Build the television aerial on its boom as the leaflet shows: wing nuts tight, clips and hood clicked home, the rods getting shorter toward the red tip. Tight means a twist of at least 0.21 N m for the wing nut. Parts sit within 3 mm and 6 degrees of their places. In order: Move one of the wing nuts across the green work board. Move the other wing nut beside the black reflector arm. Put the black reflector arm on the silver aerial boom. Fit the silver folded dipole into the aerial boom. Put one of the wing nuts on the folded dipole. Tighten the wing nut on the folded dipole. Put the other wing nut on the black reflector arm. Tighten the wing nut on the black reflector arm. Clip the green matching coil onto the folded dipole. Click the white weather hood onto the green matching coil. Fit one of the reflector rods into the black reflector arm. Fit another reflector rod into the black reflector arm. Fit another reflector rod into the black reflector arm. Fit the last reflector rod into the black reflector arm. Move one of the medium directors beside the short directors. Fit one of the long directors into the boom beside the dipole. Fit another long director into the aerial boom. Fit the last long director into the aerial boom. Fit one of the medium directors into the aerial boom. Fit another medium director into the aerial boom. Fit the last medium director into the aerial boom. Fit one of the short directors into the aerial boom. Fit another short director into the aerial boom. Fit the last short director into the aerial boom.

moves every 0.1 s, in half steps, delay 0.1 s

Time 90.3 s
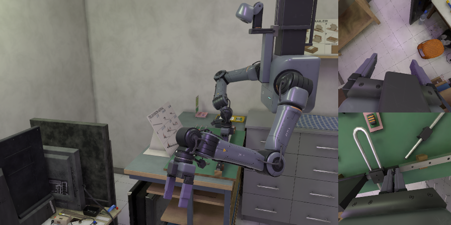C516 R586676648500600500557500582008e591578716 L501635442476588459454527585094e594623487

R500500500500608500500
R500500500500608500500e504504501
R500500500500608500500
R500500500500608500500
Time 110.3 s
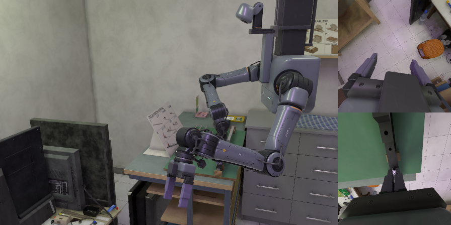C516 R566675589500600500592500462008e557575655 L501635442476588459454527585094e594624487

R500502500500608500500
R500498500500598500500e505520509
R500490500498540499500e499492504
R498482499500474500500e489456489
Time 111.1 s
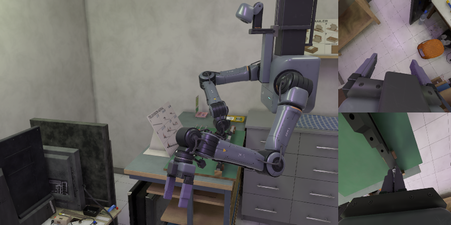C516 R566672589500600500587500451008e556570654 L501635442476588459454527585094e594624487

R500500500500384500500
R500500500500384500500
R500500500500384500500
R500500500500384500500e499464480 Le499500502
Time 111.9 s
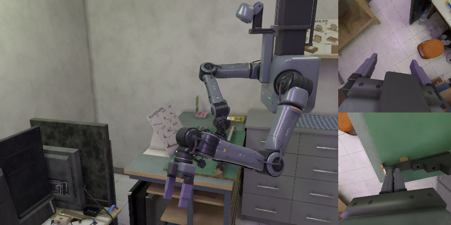C516 R566672589500600500529500596008e555557646 L501635442476588459454527585094e594624487

R500500500501384498500
R500502500500392500500e502490490
R500510500498432499500e499512504
R499518502500484500500e497530514
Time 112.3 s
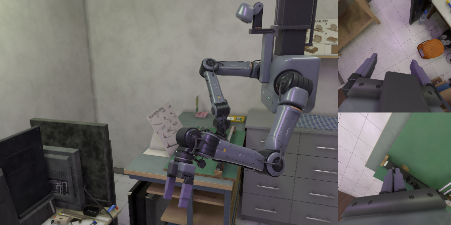C516 R566673589500600500450500586008e556551641 L501635442476588459454527585094e594624487

R499514502500544500500e498534516
R502504501500588500500e497534525
R500498500500606500500
R500500500500608500500
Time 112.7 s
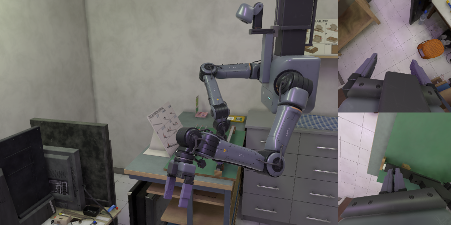C516 R566675589500600500488500599008e555558645 L501634442476588459454527585094e593624487

R500500500500608500500
R500500500500608500500e502530516
R498500499500608500500
R498500499500608500500
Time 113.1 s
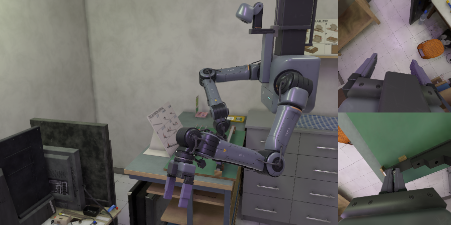C516 R566675589500600500573500568008e555567651 L501635442476588459454526585094e594624487

R500502500500608500500
R500502500500608500500e503520508
R500500500500608500500
R500500500500608500500e505524509
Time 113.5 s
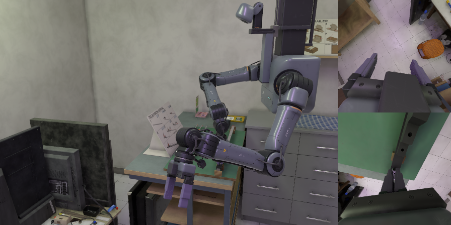C516 R566675589500600500600500492008e556573655 L501635442476588459454526585094e594624487

R500500500500608500500
R500500500500608500500e505520504
R498500499500608500500
R498500499500602500500e506520507
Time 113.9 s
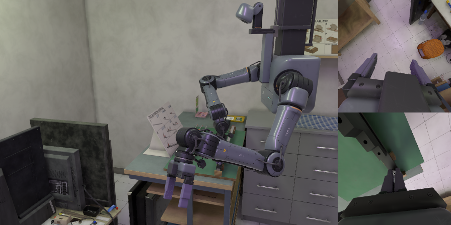C516 R566675589500600500561500421008e558579656 L501635442476588459454527585094e594624487

R500500500500562500500
R500500500500520500500
hold
R500500500500500500500
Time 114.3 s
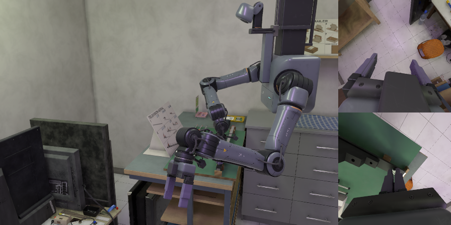C516 R566675589500600500537500407008e558580657 L501635442476588459454527585094e594623487

R500498500500496500500
R500490500500478500500
R500482500500454500500e488456491
R500486500500422500500e486440482
R498494499500396500500e490452481
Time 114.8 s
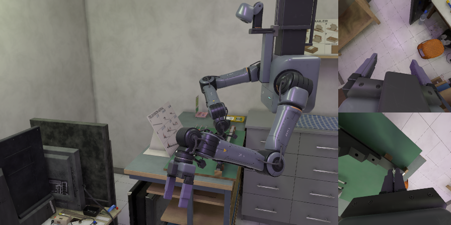C516 R566673589500600500553500415008e557576656 L501635442476588459454527585094e594624488

R500500500500386500500
R502500501500384500500
R500500500500384500500
R498500499500384500500
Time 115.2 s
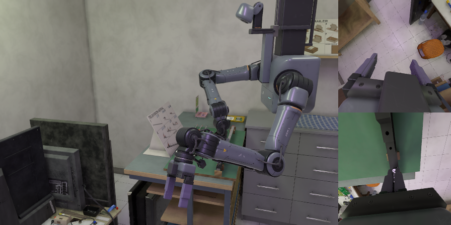C516 R566672589500600500599500483008e555567653 L501635442476588459454527585094e594624487

R500500500500384500500
R500500500500384500500
R500500500500384500500e499462476
R500500500500384500500
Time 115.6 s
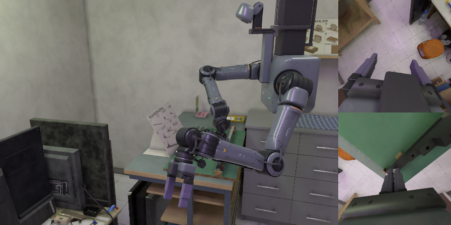C516 R565673589500600500575500566008e555561649 L501635442476588459454527585094e594624487

R500498500500384500500
R500500500500384500500e503462469
R500500500500384500500e505470472
R500502500500392500500e503492488
